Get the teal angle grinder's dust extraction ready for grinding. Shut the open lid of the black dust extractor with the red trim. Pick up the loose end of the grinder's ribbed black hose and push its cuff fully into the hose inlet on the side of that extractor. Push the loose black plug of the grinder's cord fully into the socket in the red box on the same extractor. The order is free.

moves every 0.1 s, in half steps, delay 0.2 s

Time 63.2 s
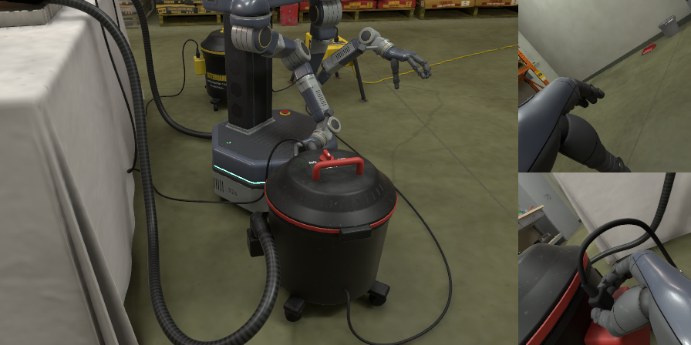C531 R537674544505526404401491492021t514528624i520564625m506563625r490543556l478542551e533612640 L634628612533583455446556563096t515512623i521394624m504394625r487393622l472396602e554653674

R499518499
R499514499t497537484
hold
hold
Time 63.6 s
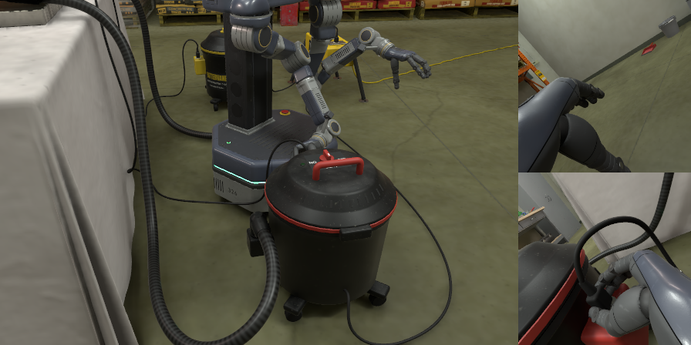C531 R537675544505525403401491492021t517528624i524564625m506563625r490543556l478542551e533613639 L634628612533583455446556563096t515512623i521394624m504394625r487393622l472396602e554653674

R499520499503498506500
R499528499501500507500
R499534499503500509500t502537483i496479492m499483492
R499538499504500507500
R499538499
hold
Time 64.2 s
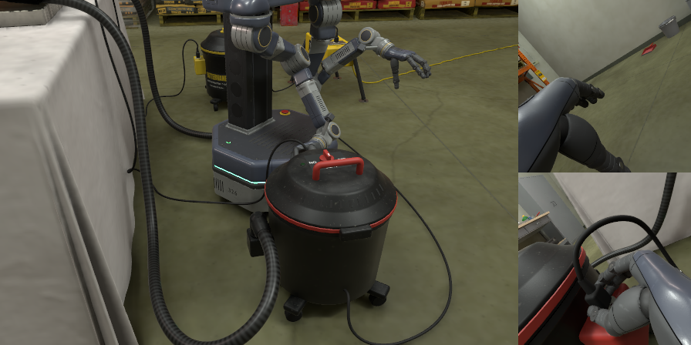C531 R537676544504523403401485492020t522529624i524565626m508563625r490543556l478542551e533617637 L634627612533583455446556563096t515512623i521394624m504394625r487393622l472396602e554653674

hold
R497524497
R497516497
R499508499509500497500
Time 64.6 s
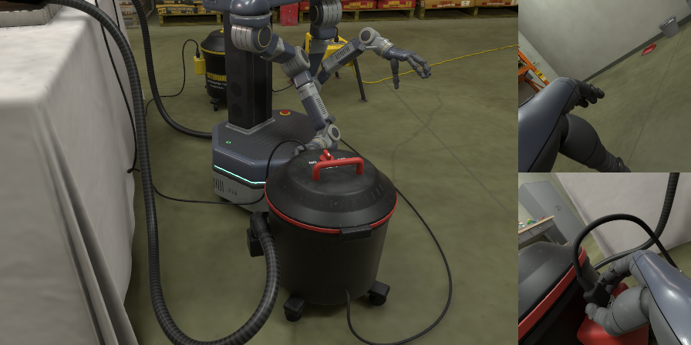C531 R537677544504522403402483492020t524529623i524565626m509563625r490543556l478542551e533617637 L634628612533583455446556563096t515512623i521394624m504394625r487393622l472396602e554653674

R499500499
R497492497
R497488497
R499488499
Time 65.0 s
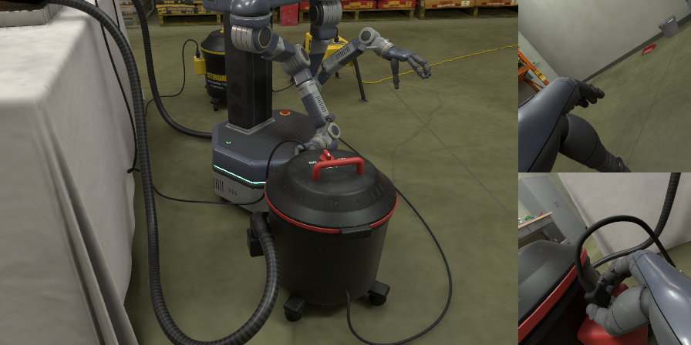C531 R537676544504525403402484491020t522529624i523565626m507563625r490543556l478542551e533615639 L634628612533583455446556563096t515512623i521394624m504394625r487393622l472396602e554653673

hold
hold
R499500499
hold
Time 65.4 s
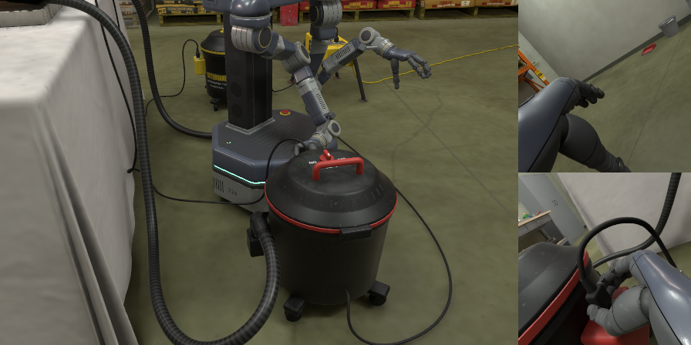C531 R537675544504526403402485492020t521529624i523565626m507563625r490543556l478542551e533614639 L634627612533583455446556563096t515512623i521394624m504394625r487393622l472396602e554653673

hold
R499490501500498503500
R499480501500496506500
R499480501501496507500
R499484501501496507500
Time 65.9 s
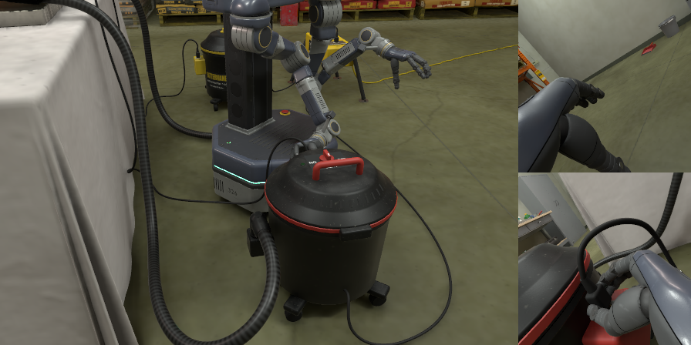C531 R537672544505526404402482490020t521529624i523565626m507563625r490543556l478542551e532613640 L634627612533583455446556563096t515512623i521394624m504394625r487393622l472396602e554653674

hold
R499504501
R500512500t500536484
R499516499
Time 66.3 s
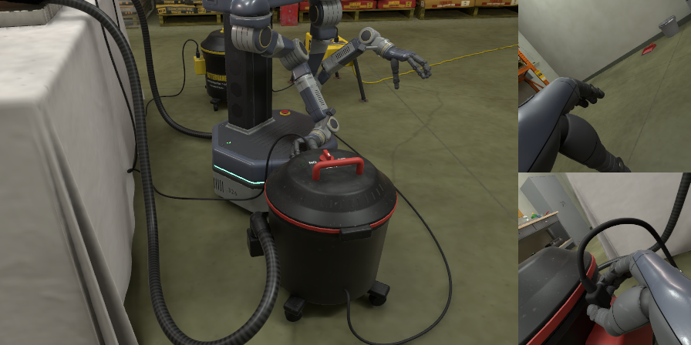C531 R537671544506526404403480488020t521529624i523565626m507563625r490543556l478542551e531612641 L634628612533583455446556563096t515512623i521394624m504394625r487393622l472396602e554653674

R500518500
R499518501
R499518501
R499516499
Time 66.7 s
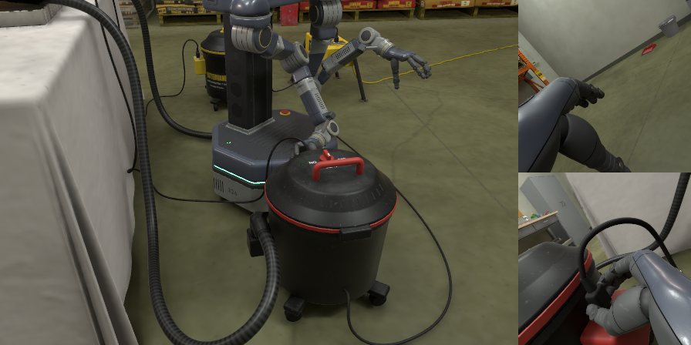C531 R537675544506526404403480488020t522529624i523565626m507562625r490543556l478542551e532615639 L634628612533583455446556563096t515512623i521394624m504394625r487393622l472396602e554653674

hold
R500506500
hold
R500506500
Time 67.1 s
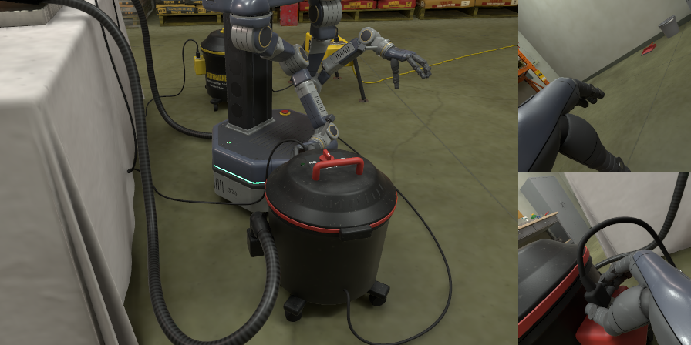C531 R537676544506526404403479489019t524529624i523565626m507562625r490543556l478542551e532616639 L634628612533583455446556563096t515512623i521394624m504394625r487393622l472396602e554653674

hold
R500510500
R500516500
R500520500
R500522500t494536484m498485493
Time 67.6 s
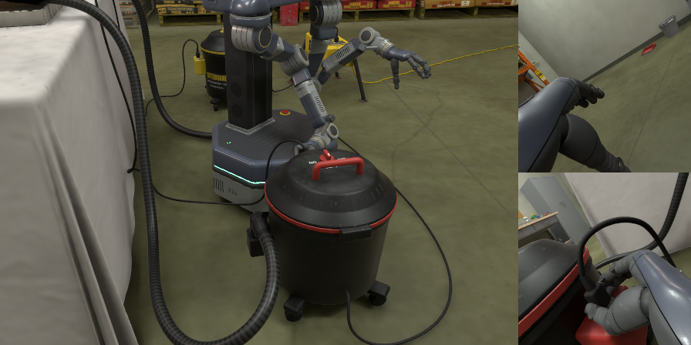C531 R537676544506525403403479489019t525529624i523565626m507562625r490543556l478542551e531616638 L634628612533583455446556563096t515512623i521394624m504394625r487393622l472396602e554653674

R500522500t495535484m498485492
hold
R500522500
hold
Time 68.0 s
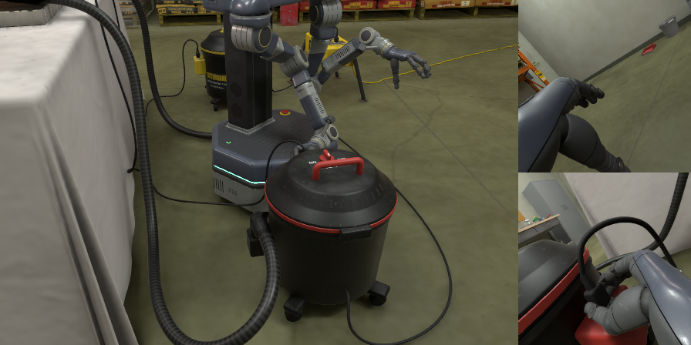C531 R537677544506524403403478489019t526530623i523565626m508562624r490543556l478542551e531617638 L634627612533583455446556563096t515512623i521394624m504394625r487393622l472396602e554653674

hold
R501524501507498502500
R501526501504496504500
R501528501504494504500
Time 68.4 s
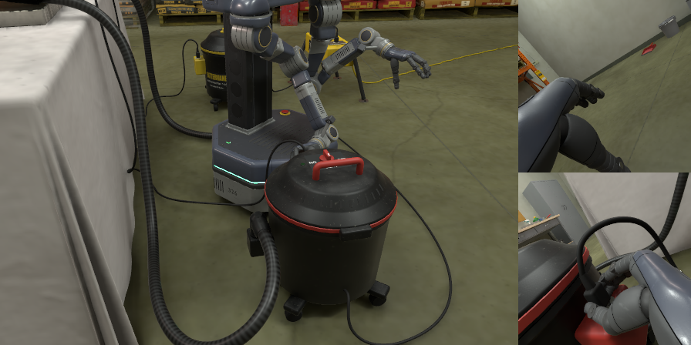C531 R537677544506524403403477489019t526530623i523566626m508562624r490543556l478542551e531618638 L634627612533583455446556563096t515512623i521394624m504394625r487393622l472396602e554653674

R504528502507494504500
R504528502
hold
hold
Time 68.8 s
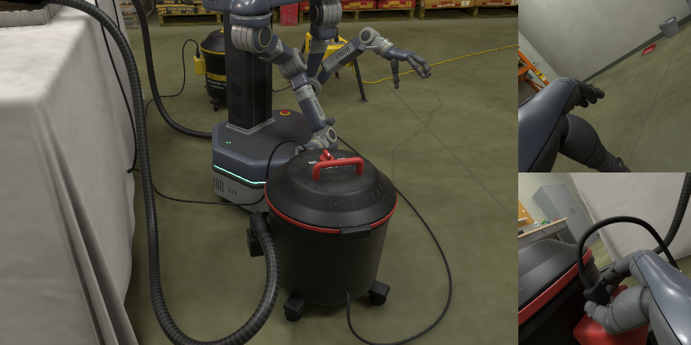C531 R537677544507522403405473487019t527531623i523567626m508563624r490543556l478542551e530619637 L634627612533583455446556563096t515512623i521394624m504394625r487393622l472396602e554653674

R501518501507498499500
R500510500504500499500
R500504500501500499500
R500498500
hold
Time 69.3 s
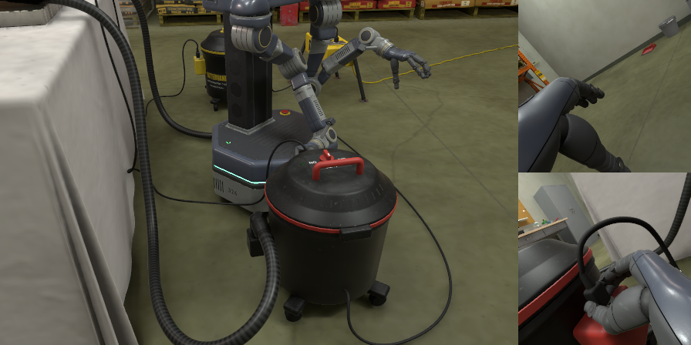C531 R537677544506522403405473487019t526531623i523567626m507563624r490543556l478542551e530619637 L634628612533583455446556563096t515512623i521394624m504394625r487393622l472396602e554653674

hold
hold
R499498501
R500496500
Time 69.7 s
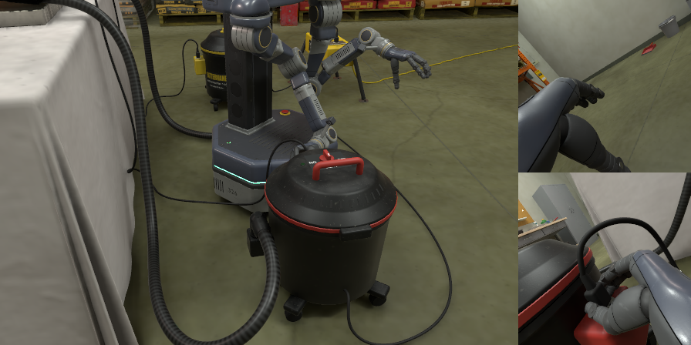C531 R537677544507523403405473487019t525530623i523566626m507562624r490543556l478542551e530618638 L634627612533583455446556563096t515512623i521394624m504394625r487393622l472396602e554653673

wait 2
Rt498519494i499488497m499492497
Rt501500500i500499500m500499500
Rt500499500i500501500m500501500
Rt500498500i500503500m501503500
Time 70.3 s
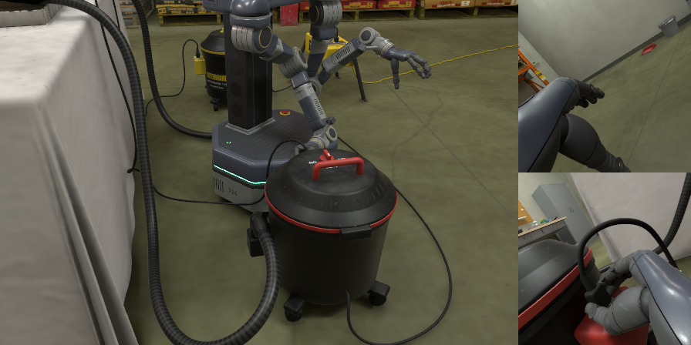C531 R537676544507523403404473487021t524529624i522566626m506563624r490543556l478542551e530618638 L634627612533583455446556563096t515512623i521394624m504394625r487393622l472396602e554653674

R500500500t500497500i500504500m500504500
Rt498492500i500507499m500508500r500499502l500499501
Rt494490500i501509499m500511500r500496504l501497503
Rt493492500i501505499m500508500r500499505l500499504
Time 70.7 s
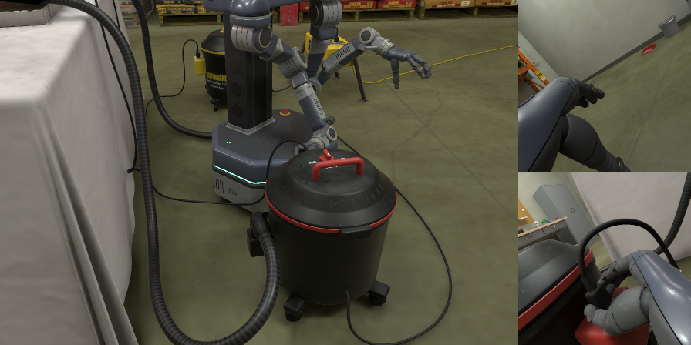C531 R537676544507523403405473487030t524525624i522571626m507568625r490543556l478542551e530618638 L634627612533583455446556563096t515512623i521394624m504394625r487393622l472396602e554653674

Rt494496500i501502500r500499503l500499503
Rt496499500r500500506l501499506
R496496510t496495500i501504500m500505500
R492490527t495494500m500505501r500499504
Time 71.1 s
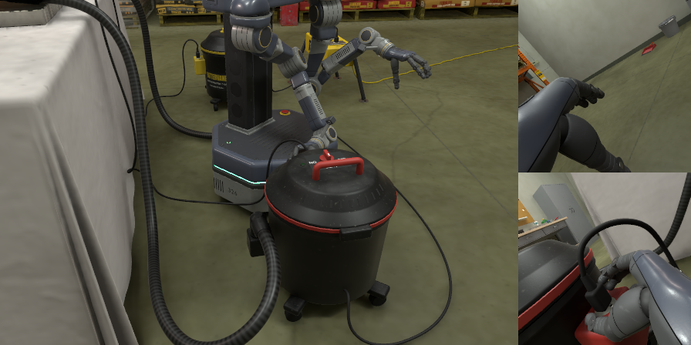C531 R537676545507523403405473487044t518518624i523577625m507576625r490541563l479539557e530618638 L634628612533583455446556563096t515512623i521394624m504394625r487393622l472396602e554653674

R496482542499502499500t496489500i500507500m500508501r500500502
R505474551499504499500t498483500i500514500m500514500
R520468556497510497500t500485500i500515500m500515500
R544460555496516496500t501491500
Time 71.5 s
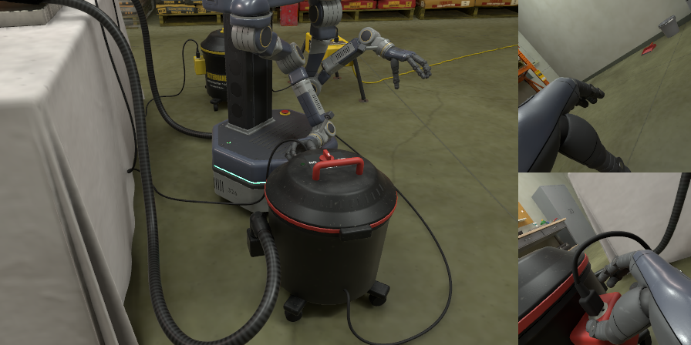C531 R537672553506523403404474488064t514507624i524585626m507585626r490540566l479539559e528613643 L634628612533583455446556563096t515512623i521394624m504394625r487393622l472396602e554653674

R557456551494518494500
R556456546494518494500
R546464536496514496500
R532476525497510497500
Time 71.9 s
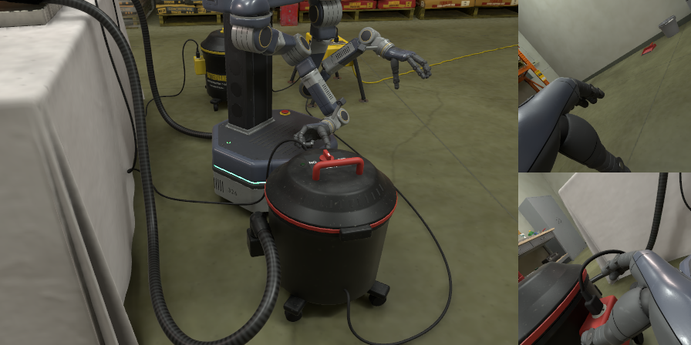C531 R549662566493519402403478503084t515497624i524596625m507596625r490540566l479539559e535606642 L634628612533583455446556563096t515512623i521394624m504394625r487393622l472396602e554653674

R517486515
R507494507499502499500
hold
R499500499
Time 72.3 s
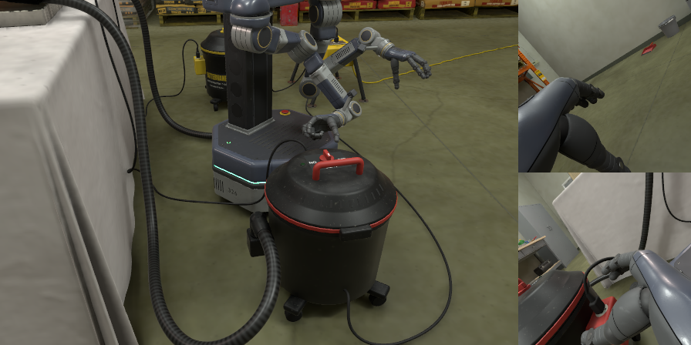C531 R552659569489519402403479507084t515497624i524596625m507596625r490540566l479539559e539604640 L634628612533583455446556563096t515512623i521394624m504394625r487393622l472396602e554653674

hold
hold
hold
hold
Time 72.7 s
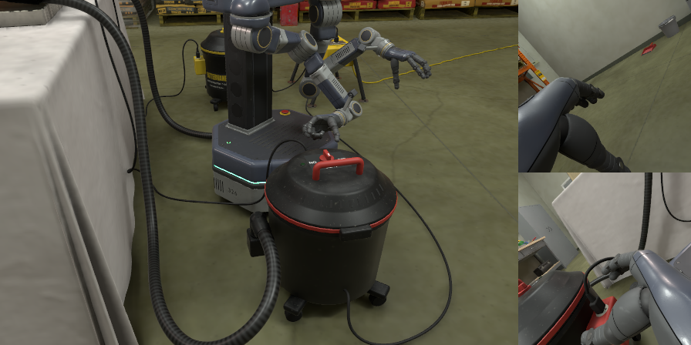C531 R552659568489518402403479507084t515497624i524596625m507596625r490540566l479539559e539604640 L634628612533583455446556563096t515512623i521394624m504394625r487393622l472396602e554653674

hold
hold
hold
hold
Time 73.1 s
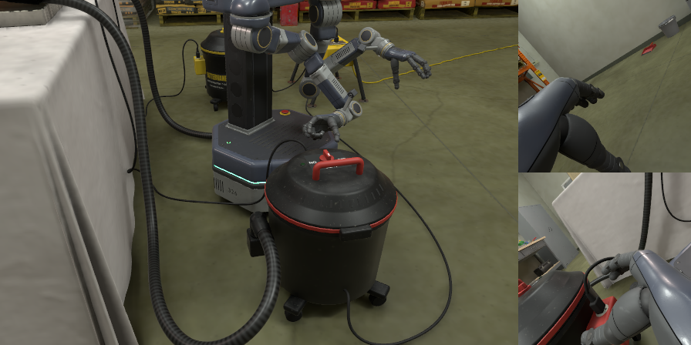C531 R552659568489518402403479507084t515497624i524596625m507596625r490540566l479539559e539604640 L634628612533583455446556563096t515512623i521394624m504394625r487393622l472396602e554653674

done
